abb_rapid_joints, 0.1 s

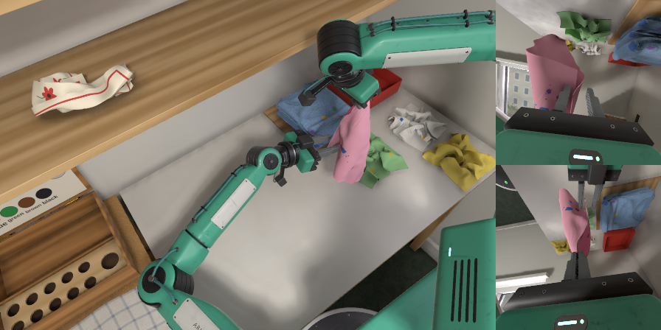R joints 151 24 -123 97 125 -108 140, 495 -197 381, 2 -46 -89, 100 5 0, 3. L joints 76 18 -74 96 119 -36 -42, 540 -185 192, -13 -96 -25, 99 -13 0, 32. Torso joints 473. Base. Camera 134 279 938, 52 -26 -81, -53 -84 -7
T_ROB_R: MoveAbsJ [150.6,23.7,-122.6,97.2,125.4,-107.8,140.0], vmax, fine, tool0;
T_ROB_R: g_MoveTo 2.6;
T_ROB_L: MoveAbsJ [76.0,18.3,-73.8,95.8,119.0,-35.7,-41.8], vmax, fine, tool0;
T_ROB_L: g_MoveTo 31.7;
Set_torso [472.9];
Set_base [0.0,0.0,0.0];

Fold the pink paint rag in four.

T_ROB_R: g_MoveTo 0.1;
Set_base [0.1,0.1,0.0];
